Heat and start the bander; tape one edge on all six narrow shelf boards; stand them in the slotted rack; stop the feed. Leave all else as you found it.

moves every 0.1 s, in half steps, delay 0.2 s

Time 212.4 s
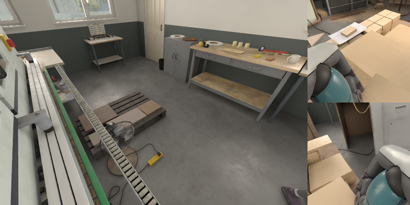C537 R780736185525575439407501463000t530555600i525563655m509554593e718681314 L889734146455588484444487582000t530445600i525436655m509445593e977651256

Li507537480
hold
B502498498
B505494494
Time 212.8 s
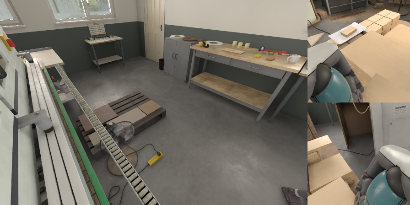C537 R780736185525575439407501463000t530555600i525562654m509554593e718681314 L889734146455588484444486582000t530445600i525436655m509445593e977651256

B509489489
B513485485
Ri507466482 B516481481
B519478478
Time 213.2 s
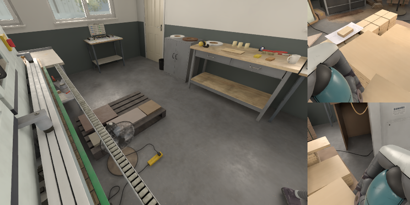C537 R774736185524575439406501465000t530555600i525562654m509554593e713681315 L882734143455588485446486583000t530445600i525436655m509445593e970651250

B522474474
B525471471
B528467468
B530465465
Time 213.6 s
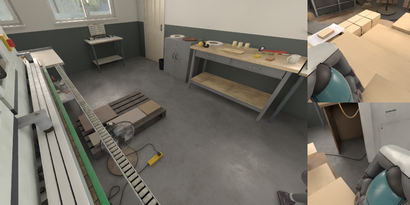C537 R752736183520575437404501471000t530555600i525563655m509554593e699681318 L857734135454588488452486586000t530445600i525436655m509445593e951651234

B531462463
B532461461
B533459460
B534459459
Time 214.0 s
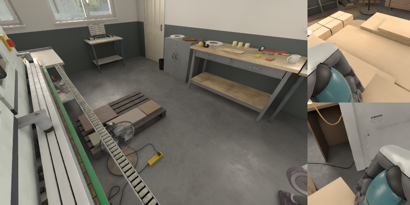C537 R719736184513575436402501481000t530555600i525563655m509554593e680681324 L818734125453588493461486591000t530445600i525436655m509445593e921651214

B534458459
R531496485496494497500 B534459459
B534459460
B533461461
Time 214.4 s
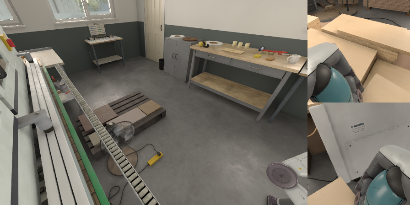C537 R681736189506575435400501492000t530555600i525563655m509554593e658681333 L773734119452588499472486595000t530445600i525436655m509445593e885651195

B532462462
Li508537480 B530464464
B528466467
B525470470
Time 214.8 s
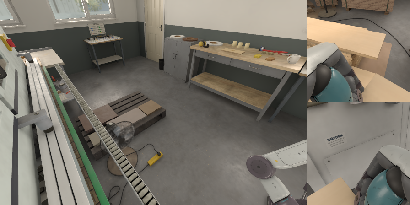C537 R645736198498575434400501503000t530555600i525563655m509554593e639681343 L729734118453588504483486598000t530445600i525436655m509445593e850651181

R528494479496494497500 B523473473
B520476476
B517480480
B513484484
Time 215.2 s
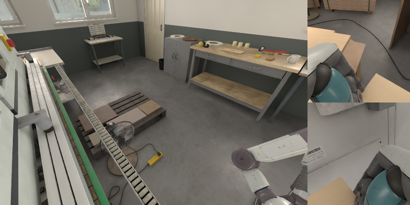C537 R619736208493575434401501512000t530555600i525563655m509554593e626681352 L696734121453588508491486599000t530445600i525436655m509445593e823651174

L474500532 B510489488
B506493493
hold
Li508538480
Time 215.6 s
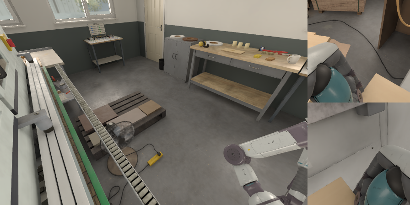C537 R606736214490575435401501516000t530555600i525563655m509554593e621681357 L679734123454588510495486599000t530445600i525436655m509445593e811651171

hold
Li508538479
R525498476
hold
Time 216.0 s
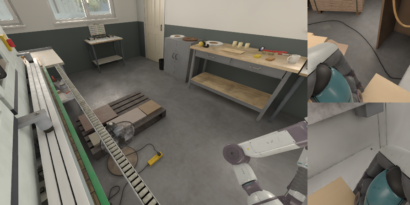C537 R606736214490575435401501516000t530555600i525563655m509554593e621681357 L679734123453588510495486599000t530445600i525437655m509445593e811651171

hold
hold
R525470476496496497500 L472474531503508505500
R525440476496500497500 L470444529503510505500
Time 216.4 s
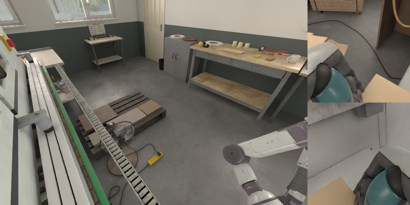C537 R606736214490575435401501516000t530555600i525563655m509554593e621681357 L679734123453588510495486599000t530445600i525438654m509445593e811651171

R523408476e485492481 L470412529503510505500
R523394476e475484479 L472400530e504462480
R521386475e472480477 L470390529e502458478
R523386476e476482473 L470390529e500460480
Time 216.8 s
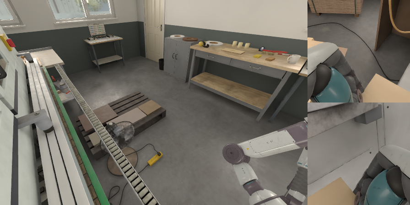C537 R606724214488575435402501519000t530555600i525563655m509554593e617678356 L678721123453588511497487599000t530445600i525438654m509445593e814645169

R521384475e477482469 L470390531e497464481
R521384475e476484465 L470388529e493464482
R521384475e477484461 L470388529e491466482
R521384475e478484455 L470388529e489466482
